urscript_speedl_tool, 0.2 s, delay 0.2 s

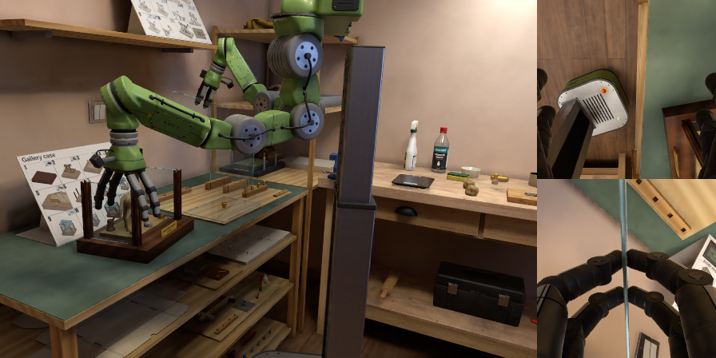R -277 123 1853, -43 89 17, 20 28 -94, 0, tips 18 -7 146, 18 6 146, -18 6 146, -18 -7 146. L -316 310 969, 0 100 0, -87 0 49, 126, tips 18 74 147, 18 -74 147, -18 -74 147, -18 74 147. Base. Camera 1356, 1 23 97, 100 -4 0

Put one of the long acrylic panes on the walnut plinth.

speedl(in_tool([-0.197, 0.135, 0.022, -0.16, -0.26, -0.54]), a=5) # right
rq_move(254) # right
set_thumb([0.000, 0.000, 0.000]) # right
set_index([0.000, 0.000, 0.000]) # right
set_middle([0.000, 0.000, 0.000]) # right
set_ring([0.000, 0.000, 0.000]) # right
speedl(in_tool([0.000, 0.000, 0.000, 0.00, 0.00, 0.00]), a=5) # left
rq_move(0) # left
set_thumb([0.000, 0.000, 0.000]) # left
set_index([0.000, 0.000, 0.000]) # left
set_middle([0.000, 0.000, 0.000]) # left
set_ring([0.000, 0.000, 0.000]) # left
set_base([0.000, 0.000, 0.00])
